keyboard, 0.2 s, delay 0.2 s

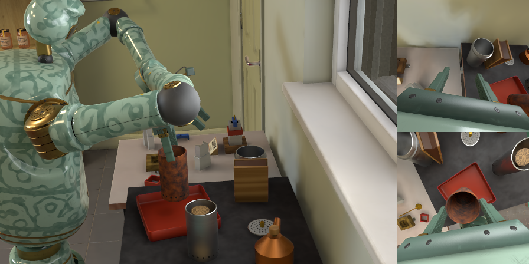R -105 684 1458, 17 99 -1, -7 0 -100, 76. L -22 699 1685, 69 71 -14, -20 0 -98, 61. Base. Camera 885, -2 40 92, 100 5 0

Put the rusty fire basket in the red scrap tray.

R> f17 x10
